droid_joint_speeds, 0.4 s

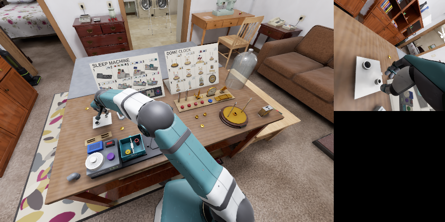R joints -57 49 68 21 -19, 467 623 59, 23 -1 -97, 31 95 6, 28, tips 15 26 125, 23 68 126, 6 68 125. Torso joints 485. Base. Head 7 50. Camera 17 183 653, 64 8 -76, 12 -99 0

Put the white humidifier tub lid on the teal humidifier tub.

[0.00, 0.02, -0.04, 0.02, 0.00, 0.71, 0.000, 0.000, 0.000, 0.000, 0.000, 0.000, 0.000, 0.000, 0.000, 0.000, 0.000, 0.000, 0.000, 0.00, 0.00]
